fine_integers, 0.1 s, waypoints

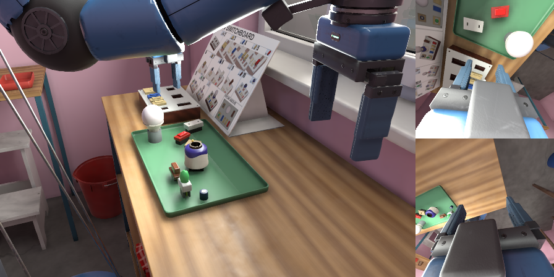R 569 -295 279, 0 0 -100, 0 -100 0, 94. L 387 326 139, 0 1 -100, -91 -42 0, 56. Base. Camera 356 -625 457, 14 87 -46, 99 -17 -2
56922,-29511,27910,31414,-3,-7,9400,38731,32558,13899,-26399,16898,113,5571,0,0,0

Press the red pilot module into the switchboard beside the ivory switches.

56982,-29477,27914,31416,-2,-4,9400,40318,26834,13870,-27622,14918,5,5571,2,18,-1
